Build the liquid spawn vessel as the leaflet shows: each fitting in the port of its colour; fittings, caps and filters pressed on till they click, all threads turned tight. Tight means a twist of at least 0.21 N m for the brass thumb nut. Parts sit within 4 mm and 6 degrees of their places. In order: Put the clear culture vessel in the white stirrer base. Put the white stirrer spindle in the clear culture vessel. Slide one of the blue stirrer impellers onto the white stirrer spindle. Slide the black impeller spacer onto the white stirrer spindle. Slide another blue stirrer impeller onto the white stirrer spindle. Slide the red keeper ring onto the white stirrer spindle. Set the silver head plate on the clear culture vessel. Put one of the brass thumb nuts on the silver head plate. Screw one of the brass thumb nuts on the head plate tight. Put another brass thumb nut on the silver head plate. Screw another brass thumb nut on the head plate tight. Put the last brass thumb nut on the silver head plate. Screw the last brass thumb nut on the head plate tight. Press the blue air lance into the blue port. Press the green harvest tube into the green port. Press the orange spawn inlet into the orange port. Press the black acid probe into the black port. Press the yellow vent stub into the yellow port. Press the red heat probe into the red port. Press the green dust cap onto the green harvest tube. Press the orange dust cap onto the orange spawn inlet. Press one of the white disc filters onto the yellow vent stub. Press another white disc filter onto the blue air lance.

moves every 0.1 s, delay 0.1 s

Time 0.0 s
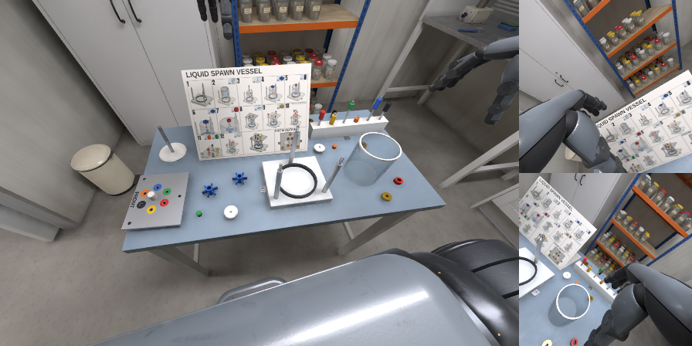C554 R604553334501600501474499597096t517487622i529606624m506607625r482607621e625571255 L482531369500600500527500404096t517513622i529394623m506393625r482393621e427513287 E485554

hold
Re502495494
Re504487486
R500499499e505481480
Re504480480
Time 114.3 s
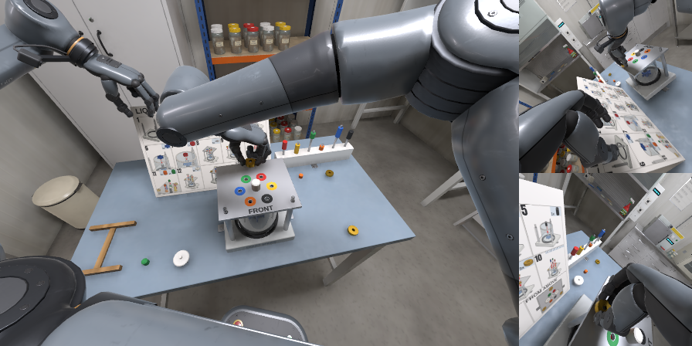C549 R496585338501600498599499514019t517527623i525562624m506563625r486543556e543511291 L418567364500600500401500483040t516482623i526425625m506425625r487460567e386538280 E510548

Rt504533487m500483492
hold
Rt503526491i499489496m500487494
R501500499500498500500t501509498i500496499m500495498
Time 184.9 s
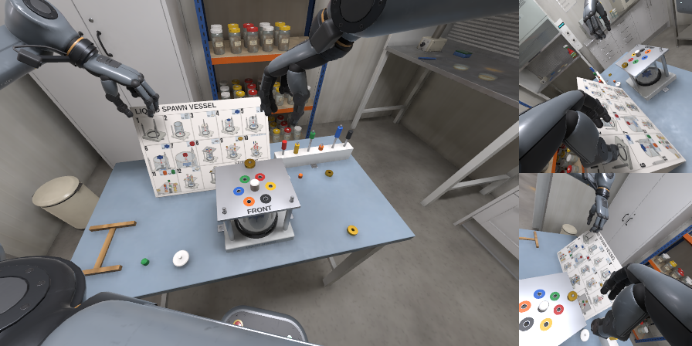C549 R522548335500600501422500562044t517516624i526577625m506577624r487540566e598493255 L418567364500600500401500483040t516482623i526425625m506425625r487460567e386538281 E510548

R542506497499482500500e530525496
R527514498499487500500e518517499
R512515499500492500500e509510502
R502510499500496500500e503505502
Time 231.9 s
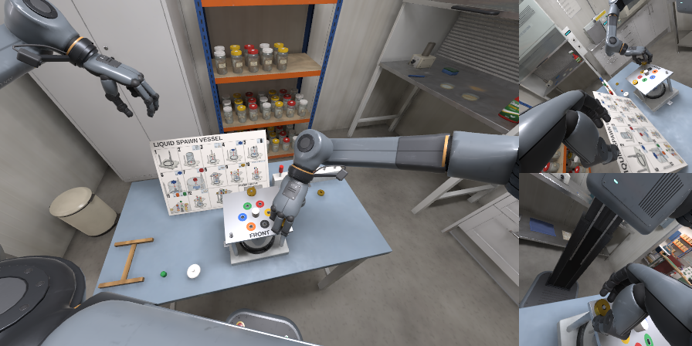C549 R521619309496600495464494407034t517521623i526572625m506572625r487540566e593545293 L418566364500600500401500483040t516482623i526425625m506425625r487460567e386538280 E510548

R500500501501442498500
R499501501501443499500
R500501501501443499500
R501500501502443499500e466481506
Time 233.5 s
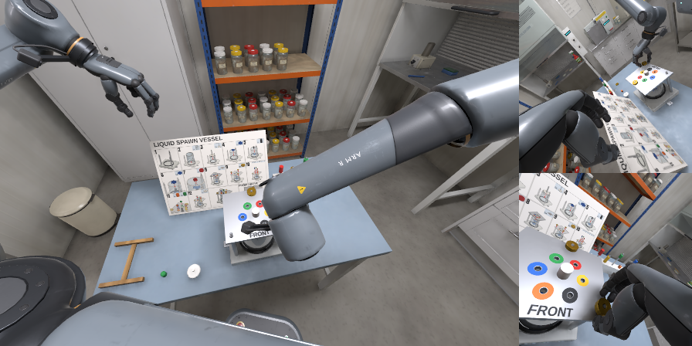C549 R520620310500600505504495600034t517521623i526572625m506572625r487540566e585511286 L418566364500600500401500483040t516482623i526425625m506425625r487460567e386538281 E510548

R501499499500449501500
R502499500500470501500
hold
hold
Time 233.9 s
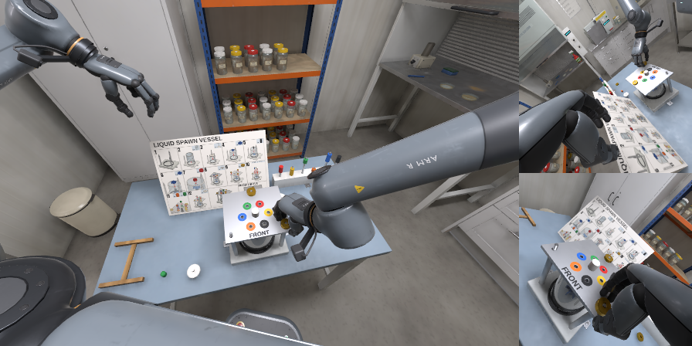C549 R520619309497600505448494585034t517521623i526572625m506572625r487540566e593507278 L418566364500600500401500483040t516482623i526425625m506425625r487460567e386538281 E510548

R499500501500501500500
R500500500500500500500
hold
hold
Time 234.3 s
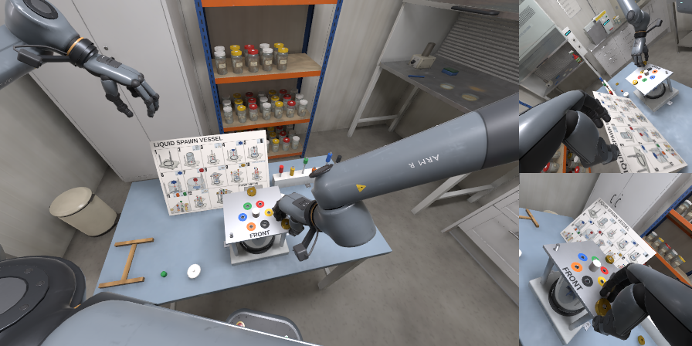C549 R520619309497600505448494585034t517521623i526572625m506572625r487540566e593507278 L418567364500600500401500483040t516482623i526425625m506425625r487460567e386538280 E510548

Rt500503500i500495499m500496499
Rt500504500i499493499m500494499
hold
R500500500500501500500t500503500i500496500m500495500
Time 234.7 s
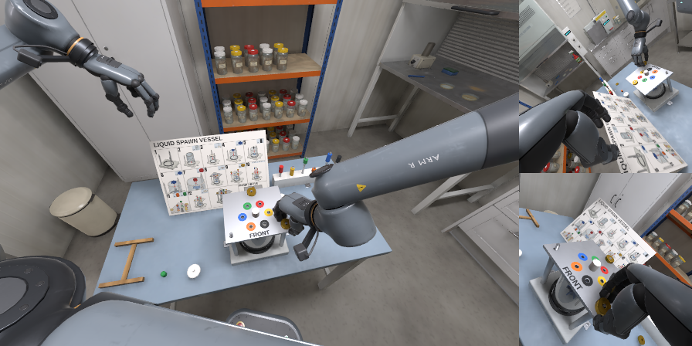C549 R520619309497600505448494585027t517524623i525567624m506568624r487540566e593507277 L418567364500600500401500483040t516482623i526425625m506425625r487460567e386538280 E510548

Rt500503500i500501500m500496500
R501500499t500498500m500499500
Rt501510498i500495499m500496498r500500499
Rt502522494i499488497m500490496r500500497
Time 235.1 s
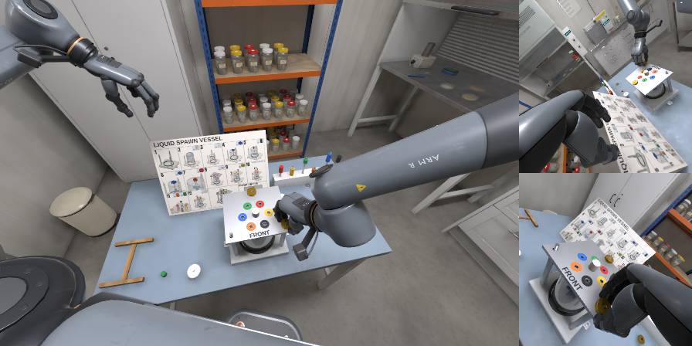C549 R520619309497600505449494586022t517527623i525566624m506565624r487541566e593507277 L418567364500600500401500483040t516482623i526425625m506425625r487460567e386538280 E510548

Rt502519495i499490498
R500500500500502500500t502519494i499490497r500500497
R500500500500505500500t502520494i499489497m500490496r500500497
R500500500500509500500t502523492i499487496m500488495
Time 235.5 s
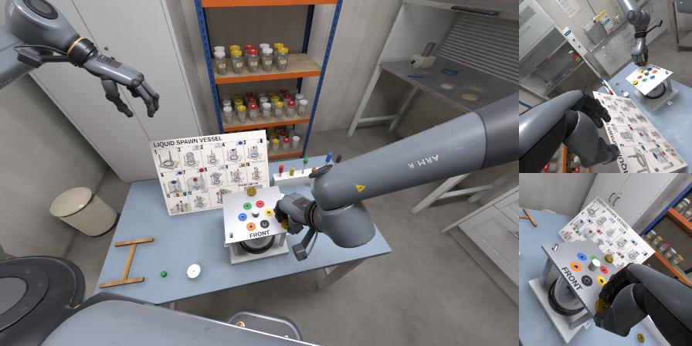C549 R520619309497600505452494587021t517528623i525565624m506565624r487541562e593508278 L418566364500600500401500483040t516482623i526425625m506425625r487460567e386538281 E510548

R500500500500518500500m500487495r500500497e491504510
R500500501500529499500t503524492i499487496
R500500502500540499500t503525491i499486495m500486494r500501497
R500500502500548499500t504528490i499485495m500485494e466517528
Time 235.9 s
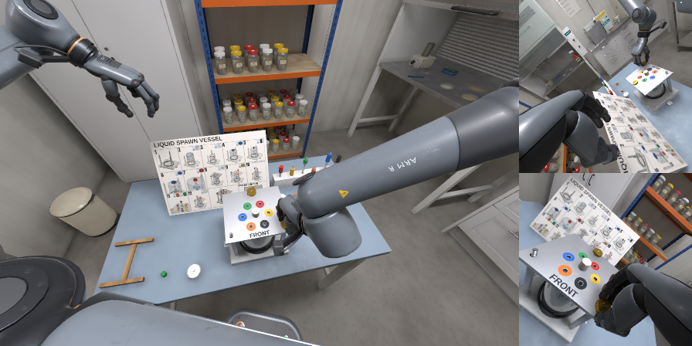C549 R520620310499600505492495599020t516528623i525565624m506564624r487541559e587512285 L418567364500600500401500483040t516482623i526425625m506425625r487460567e386538281 E510548

R501500502500552499500t504531488i499484495m500484494r500501498
R501500502501553499500r500501499
R501500502501552499500m500485493r500501499
R502501501500552499500
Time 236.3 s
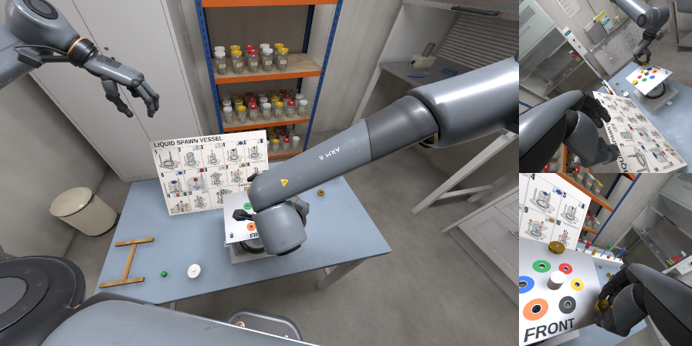C549 R520619310503600504565495576020t516527623i525563624m506564625r487542557e572521296 L418567364500600500401500483040t516482623i526425625m506425625r487460567e386538280 E510548

R502501501500552499500e481522512
R502500501500552499500
R502500500500552499500
R502500500500552500500e496513504
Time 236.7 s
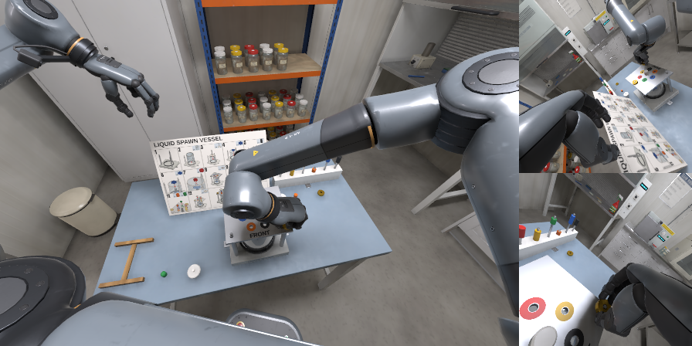C549 R521620310506600500600494497019t516528623i525563624m506564624r486543557e566531300 L418567364500600500401500483040t516482623i526425625m506425625r487460567e386538280 E510548

R502500499500552500500
R502500499500552500500e508514502
R502500498500552500500
R501500498500552500500
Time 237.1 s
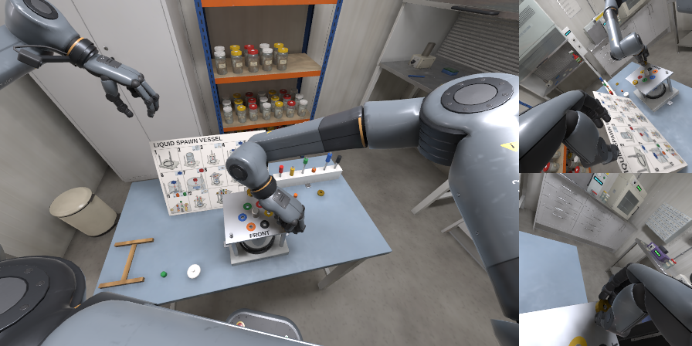C549 R521620310504600497574495433019t516528623i525563624m506564624r486543557e570536300 L418567364500600500401500483040t516482623i526425625m506425625r487460567e386538280 E510548

R501500498500552500500
R501500497500552500500
R500500497500552500500
R500500497499551500500t505531488m500484493
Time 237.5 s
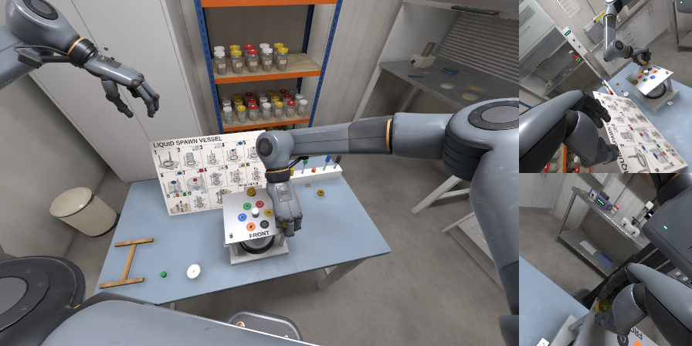C549 R521620310500600495504495400019t516528623i525563624m506564624r486543557e584542297 L418567364500600500401500483040t516482623i526425625m506425625r487460567e386538280 E510548

R499500498499552500500
R499500498500552500500
R499499498500552500500
R499499498499548500500t504525491i499489496m500487494
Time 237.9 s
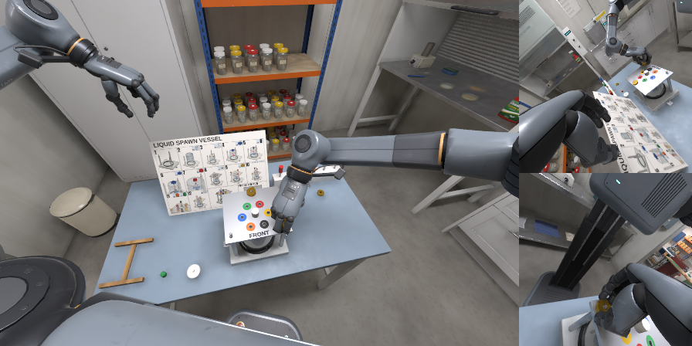C549 R521620309496600496432495427019t517528623i525563624m506564624r486543557e603543286 L418567364500600500401500483040t516482623i526425625m506425625r487460567e386538280 E510548

R499499499499529500500
R499499499500510500500t505529490i499488496m500486494
Rt505531487i499486495m500484492
Rt504529489i499488496m500486494
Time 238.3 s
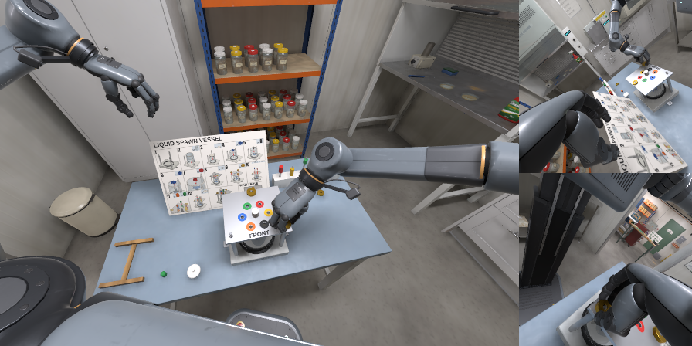C549 R521620309495600497415494448019t517528623i525563624m506564624r486543557e608542281 L418567364500600500401500483040t516482623i526425625m506425625r487460567e386538280 E510548

Rt503523492i499490497m500488495
R499500500500498501500t501508498i500497499m500496499
R499501500500497500500t500499500i500501500m500501500
R499502500500497500500t500499500i500501500
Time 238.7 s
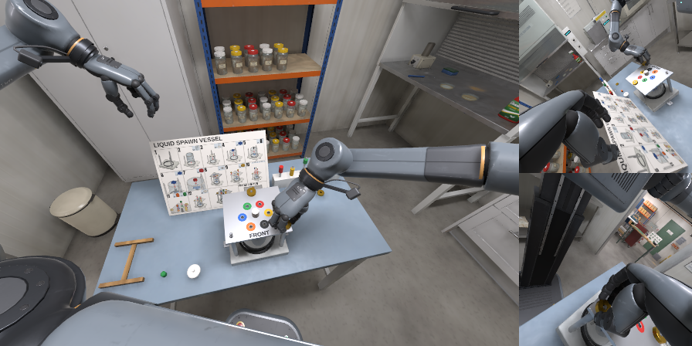C549 R521620309495600497415494447022t517526623i525564624m506565625r486543557e608542282 L418567364500600500401500483040t516482623i526425625m506425625r487460567e386538281 E510548

R499502501500496500500t500499500i500502500m500502500
R499501501500492500500t500499500i500502500m500503500
R500501501501486500500t500496500i501506500m500506500r500499502
R500500501501472500500t499496500i501506500r500499505
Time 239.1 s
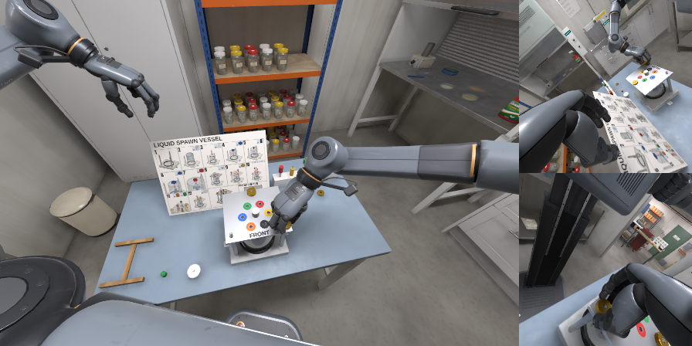C549 R521621309496600497426494433030t517522623i525568624m506570625r487542558e605543284 L418567364500600500401500483040t516482623i526425625m506425625r487460567e386538281 E510548

R500500500500459500500t499497500r500499505
R500499501500454500500t499499500r500499506
R499499501500453500500t500501500i500501500r500499505
R498499501500453500500r500499504e461495520
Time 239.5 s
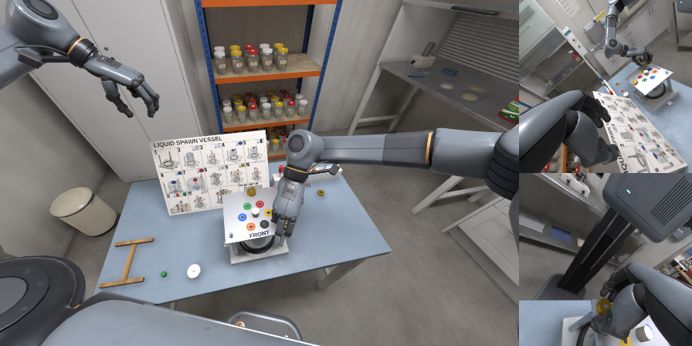C549 R522621309499600494477494403036t522519624i526571624m506572625r487541564e591545294 L418567364500600500401500483040t516482623i526425625m506425625r487460567e386538280 E510548

R497499500500455501500t494503500
R494499500500472501500
R493499499500489500500t487502499
R492499498t485501499 L497500499
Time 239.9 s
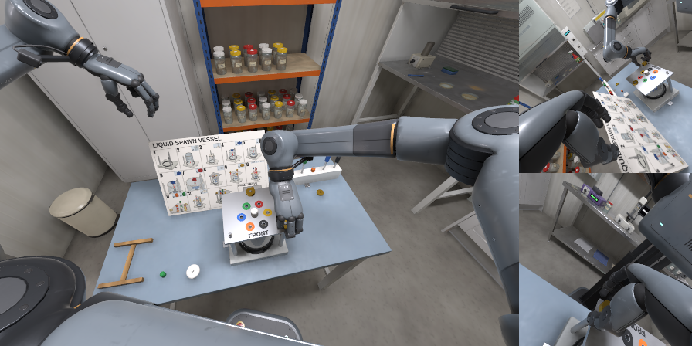C549 R522620310502600494518494402032t527523624i526572624m506572625r487540566e581543298 L418566364500600500401500483040t516482623i526425625m506425625r487460567e385538280 E510548

Rt483500499 L497500498500499500500
Rt481500499
Rt480500499
Rt485501499i500498500m500497500
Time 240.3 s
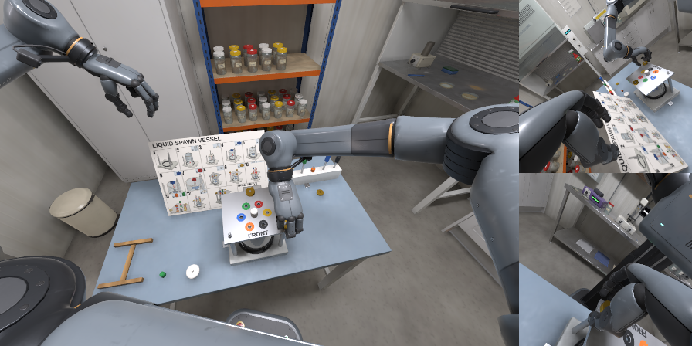C549 R522620310502600494518494402032t526523624i526572624m506572625r487540566e580543298 L418566364499600500402499482040t516482623i526425625m506425625r487460567e384537280 E510548

Rt490504500i500496500m500495500
R491498497500498502500t491504500m500495500
Ri500496500m500495500
R493498497t490505500i500496501m500500499 L497500499
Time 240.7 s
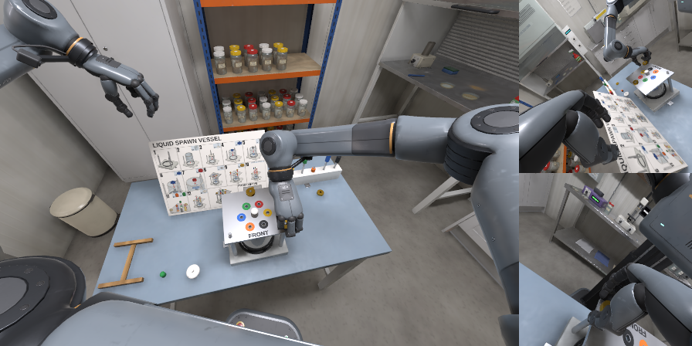C549 R523620310502600495518494402028t527523624i525568624m506568625r487540566e581542298 L418566364499600500402499482040t516482623i526425625m506425625r487460567e385537280 E510548

Rt490506499i500496500m500500499
Rt490507499i500495500
R493499497500499501500t490507499i499494500
hold
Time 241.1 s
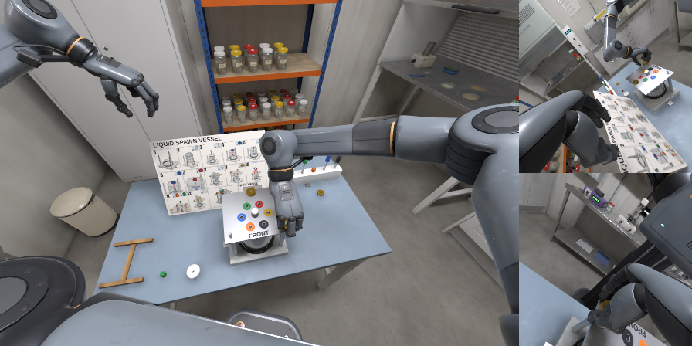C549 R523620310502600495518495402024t527525624i525562625m506569625r487540566e581542298 L418566364499600500402499482040t516482623i526425625m506425625r487460567e385537280 E510548

Rt490507499i499494500m500499500
R493499497500500501500t490508499i499494500
R493499497499504501500i500498500
R493499497499507501500t490509499i500499499
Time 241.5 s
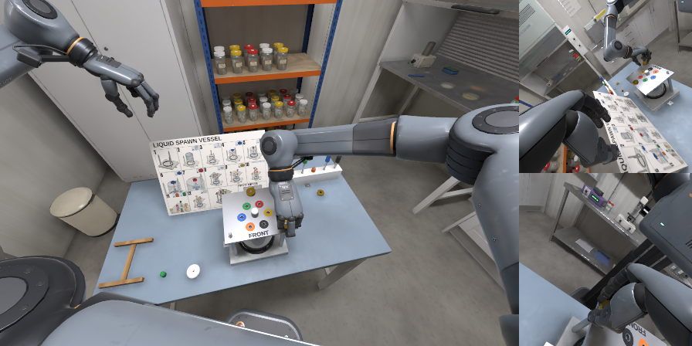C549 R523620310502600495514494401022t527525625i524558626m506569625r487540566e582543298 L418566364500600500402499482040t516482623i526425625m506425625r487460567e385537280 E510548

R493499497500507502500t490510499m500499500
R493499497500506502500t491511498
Rt491512498
Rt492512498
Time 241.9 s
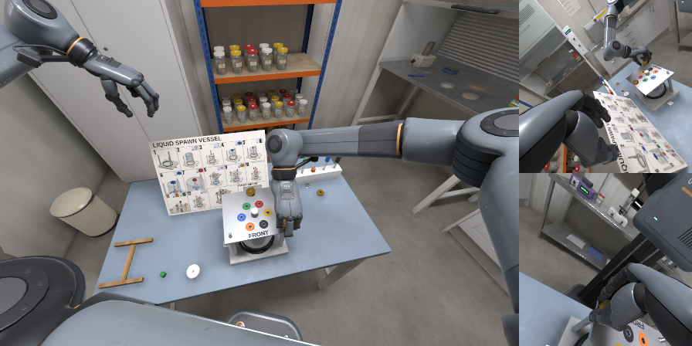C549 R522620310501600495505495400020t525527625i525558625m506570625r487540566e584543297 L418566364499600500402499482040t516482623i526425625m506425625r487460567e385537280 E510548

hold
Rt492512498
Rt492512498
Rt492513498
Rt492510497i500497499m500497499
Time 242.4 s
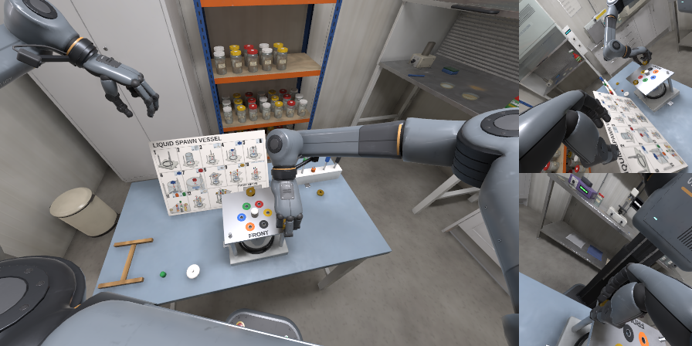C549 R522620310501600495505495400017t525531626i525559625m506570625r487540566e584543297 L418566364499600500402499482040t516482623i526425625m506425625r487460567e385537280 E510548

Rt493519493i499493497m500493497r500500499
Rt495531487i499487495m500487495r500500497
Rt497540479i498481492m500481492
Rt499533481r500500497
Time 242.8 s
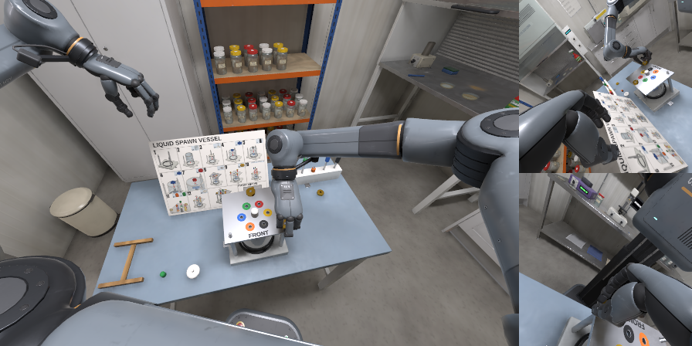C549 R523620310501600494506494400000t525545621i524555624m506567624r487540564e584543297 L418566364499600500402499482040t516482623i526425625m506425625r487460567e385537280 E510548

R492491500t498518489i499489495m500488495r500500499 L497501500
R493484500t494495500i500502499m500498499r500500502
R493484501500499501500t491475504i501513500m500506501r500500504
Rt491470505i501514500m500510502
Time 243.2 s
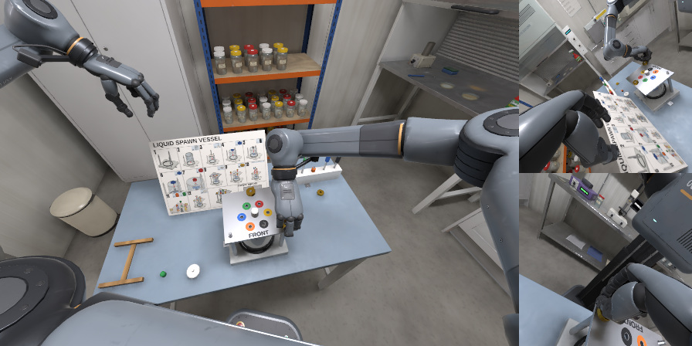C549 R522617310500600494506494400000t525548619i525559624m506563622r487540564e584541297 L418566364500600500402499482040t516482623i526425625m506425625r487460567e385537280 E510548

R498499500500499499500t495478504m500508502
Rt498490501
Ri500501500 L503500501500501500500
R502500500500499501500
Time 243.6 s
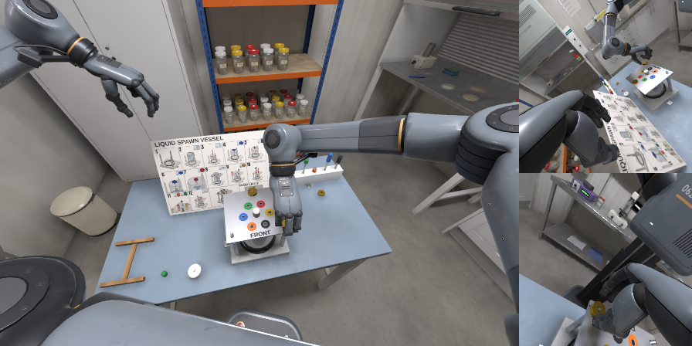C549 R522616310501600494508494400034t517522624i526572625m506572625r487540567e585541297 L418567364500600500402500482040t516482623i526425625m506425625r487460567e386538280 E510548

R501502500500497501500
R500504500500494500500
R499505500500491500500
R499506500501488500500
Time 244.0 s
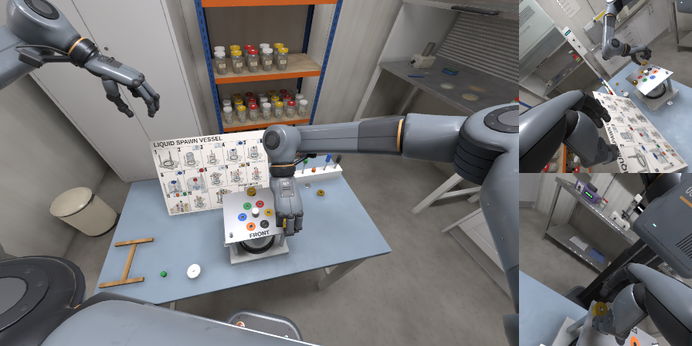C549 R522617310500600494515494401034t517521624i526572625m506572625r487540567e583542298 L418567364500600500401500483040t516482623i526425625m506425625r487460567e386538281 E510548

R500506500501486500500 L499499499
R500505500500486500500
R499503499500485500500
R499501500500483500500
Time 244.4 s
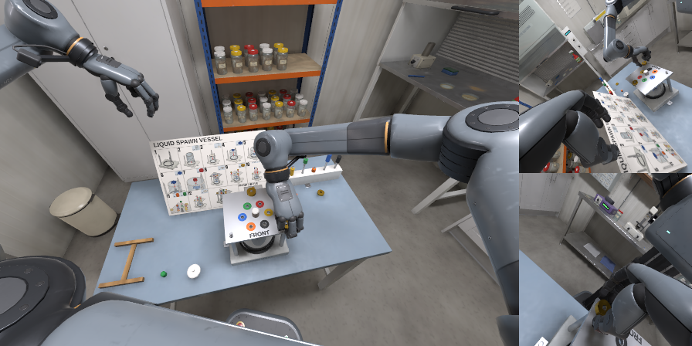C549 R522620310501600495535494406034t517521624i526572625m506572625r487540567e578542299 L418566364500600500401500483040t516482623i526425625m506425625r487460567e386538280 E510548

R500500500500488500500
hold
L501500500
hold
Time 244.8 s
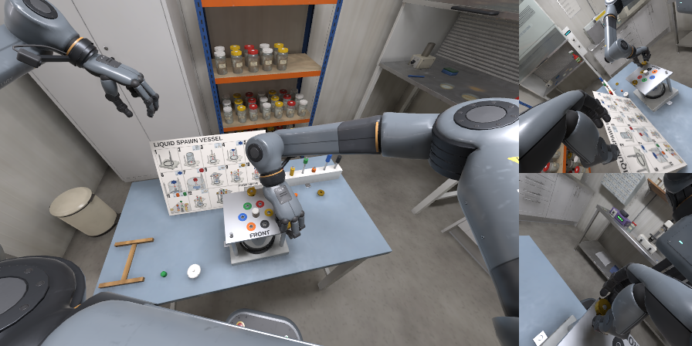C549 R522620310502600495547495412034t517521624i526572625m506572625r487540567e576542300 L418566364500600500401500483040t516482623i526425625m506425625r487460567e386538280 E510548

Rt500502500i500499500m500498500
Rt500505500i500495500m500495500
Rm500495500
R500500501t499505500i500495500m500495500
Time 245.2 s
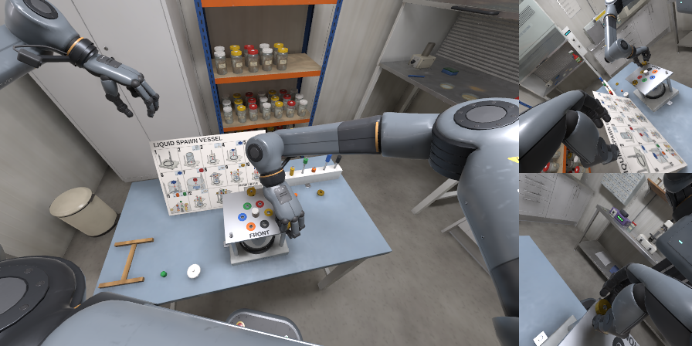C549 R522620310502600495547495412027t517524624i525568625m506568625r487540567e576542300 L418567364500600500401500483040t516482623i526425625m506425625r487460567e386538280 E510548

Rt499499500i500495500m500495500
Ri500495500m500497500
Ri500495500m500500499
Rt501506499i500498499m500497498
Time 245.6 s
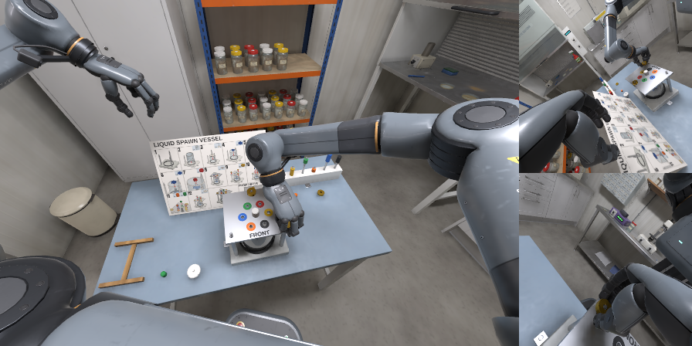C549 R522620310502600495547495412024t516524624i525563625m506566625r487540567e576542300 L418566364500600500401500483040t516482623i526425625m506425625r487460567e386538281 E510548

Rt502521495i499492497m500490496r500500498
R500500500500501500500t503529490i499487495m500486494r500500497
Rt502526491m500486495r500500497
R500499500500504500500r500500497
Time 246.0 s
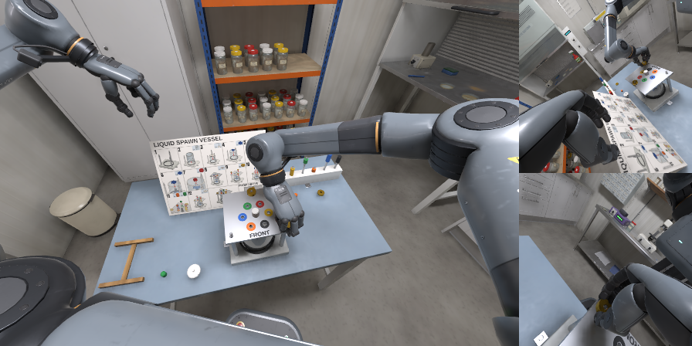C549 R522620310502600495546495411019t517528623i525563624m506565624r487540564e577542300 L418567364500600500401500483040t516482623i526425625m506425625r487460567e386538280 E510548

R500499499500507500500i499487496r500500497
R500499499500506500500m500485494r500500497
R500499499500503500500
Rr500500497
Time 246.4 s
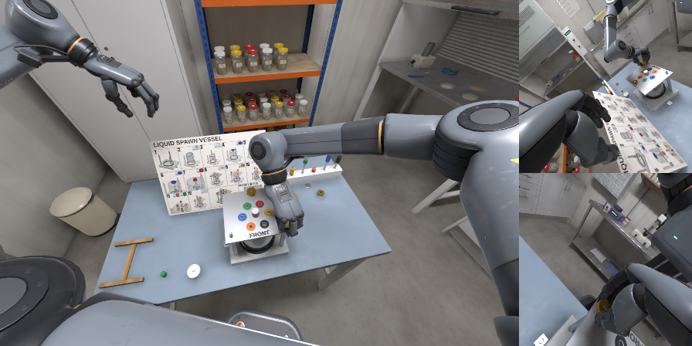C549 R522620310502600495539494408019t516527623i525562624m506564625r487540560e578542299 L418567364500600500401500483040t516482623i526425625m506425625r487460567e386538280 E510548

R499500500500501500500
Rt504527490m500485493r500501498
Rt505531488i499485494m500483492
Rt506536485i499483493m500480491r500501499
R499500499500509500500r500501499e505497498
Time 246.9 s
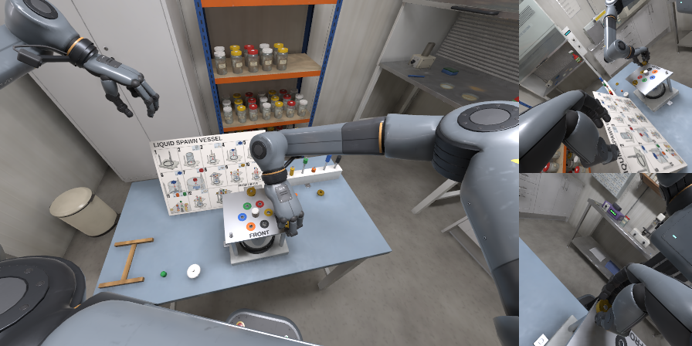C549 R522620310502600495538494408019t516528623i525562624m506565624r487541558e578542299 L418566364500600500401500483040t516482623i526425625m506425625r487460567e386538280 E510548

R499500498500520500500r500501499
R499500498500517500500r500501499
R499500499500507500500
hold
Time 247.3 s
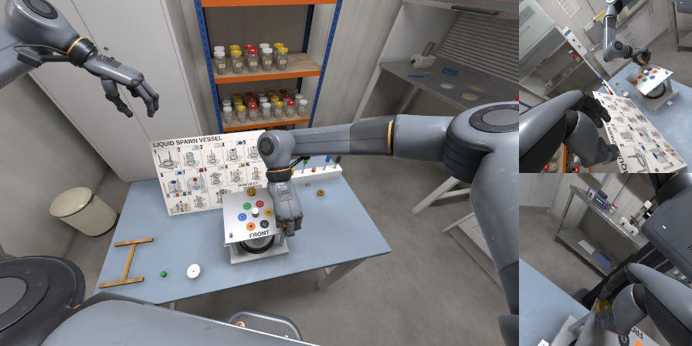C549 R521620310501600495520495402018t515528623i525561624m506564624r486542557e581542298 L418566364500600500401500483040t516482623i526425625m506425625r487460567e385538280 E510548

hold
R499500499500512500500
R499500499500522500500
R499500499499517500500
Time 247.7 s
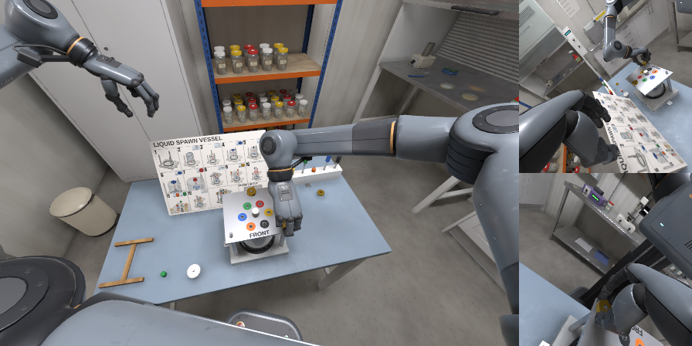C549 R522620310500600495508495400018t515528623i525561624m506564624r486542556e585543297 L418566364500600500401500483040t516482623i526425625m506425625r487460567e386538280 E510548

hold
hold
hold
R498500500500512500500t508536484i499485494m500480490
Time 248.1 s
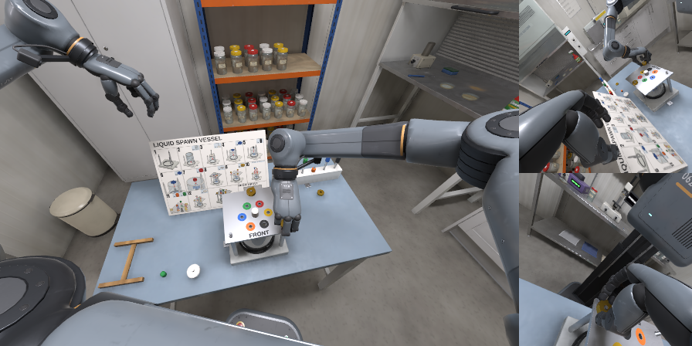C549 R522620310500600494498494400018t515528623i525561624m506564625r486542556e586543296 L418566364500600500401500483040t516482623i526425625m506425625r487460567e386538280 E510548

R498500500500522500500
R498500500500516500500
R498500500500507500500
hold
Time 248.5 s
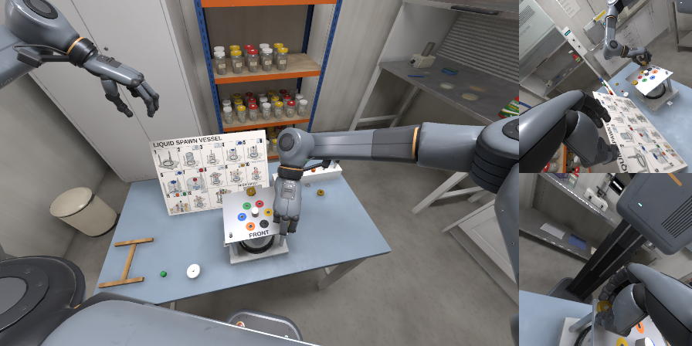C549 R522620310498600494478494403018t515528623i525561624m506565625r486542556e590544294 L418566364500600500401500483040t516482623i526425625m506425625r487460567e385538281 E510548

hold
R498500500500512500500
R498500500500522500500
R498500500500517500500
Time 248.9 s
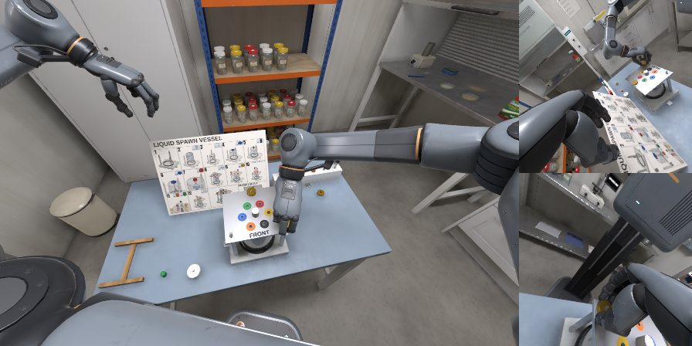C549 R522620309498600495467494406018t515528623i525561624m506565625r486542556e595544292 L418566364500600500401500483040t516482623i526425625m506425625r487460567e386538281 E510548

hold
Rt510535485i499486495m500478490
hold
R497500501500502500500
